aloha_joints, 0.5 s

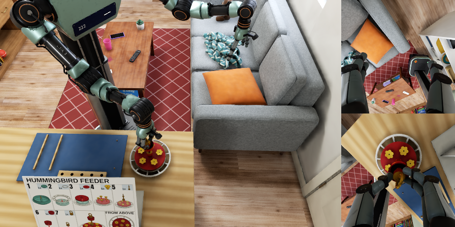R joints 32 -9 72 -9 -103 85, 588 -179 175, -1 -1 -100, 14 -99 1, 20, tips 0 -19 146, 12 18 148, -12 19 148. L joints 45 30 59 23 -106 74, 598 485 276, 0 0 -100, 0 -100 0, 126, tips 0 75 145, 12 -74 147, -12 -74 147. Torso joints 932. Base. Camera 1045 -491 1111, -42 43 -80, 74 67 -3
[0.779, 0.532, 1.028, 0.395, -1.849, 1.300, 1.00, 0.000, 0.075, 0.145, 0.012, -0.074, 0.147, -0.012, -0.074, 0.147, 0.550, -0.162, 1.256, -0.159, -1.806, 1.478, 0.16, 0.000, -0.019, 0.146, 0.012, 0.018, 0.148, -0.012, 0.019, 0.148, 0.932, 0.000, 0.000, 0.000]

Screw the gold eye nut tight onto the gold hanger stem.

[0.784, 0.529, 1.020, 0.391, -1.847, 1.298, 1.00, 0.000, 0.075, 0.145, 0.012, -0.074, 0.147, -0.012, -0.074, 0.147, 0.548, -0.159, 1.231, -0.155, -1.780, 1.482, 0.02, 0.000, 0.006, 0.133, 0.012, -0.002, 0.139, -0.012, -0.002, 0.138, 0.932, 0.000, 0.000, 0.000]
